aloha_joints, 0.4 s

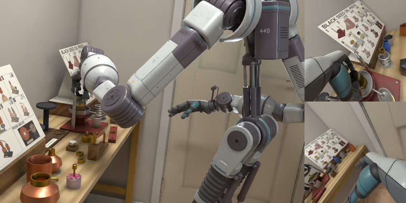R joints -27 13 4 123 56 -30 33, 390 -166 68, 37 83 -42, 87 -46 -16, 119, tips 21 -14 152, 30 130 154, 6 130 154. L joints 30 37 -26 105 30 -71 21, 679 241 137, 0 -1 -100, -98 18 -1, 24, tips 25 -27 133, 25 -88 135, 9 -56 78. Torso joints 555. Base. Camera -663 1419 634, 59 -76 -26, -77 -63 11
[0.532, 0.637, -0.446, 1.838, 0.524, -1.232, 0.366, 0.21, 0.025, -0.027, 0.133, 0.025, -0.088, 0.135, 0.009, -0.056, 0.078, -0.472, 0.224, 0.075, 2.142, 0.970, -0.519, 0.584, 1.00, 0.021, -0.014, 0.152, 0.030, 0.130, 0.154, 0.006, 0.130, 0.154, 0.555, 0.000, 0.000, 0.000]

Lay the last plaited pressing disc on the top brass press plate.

[0.515, 0.632, -0.451, 1.822, 0.511, -1.204, 0.363, 0.08, 0.025, -0.036, 0.130, 0.027, -0.078, 0.132, 0.009, -0.056, 0.078, -0.472, 0.224, 0.075, 2.142, 0.970, -0.519, 0.584, 1.00, 0.021, -0.014, 0.152, 0.030, 0.130, 0.154, 0.006, 0.130, 0.155, 0.555, 0.000, 0.000, 0.000]
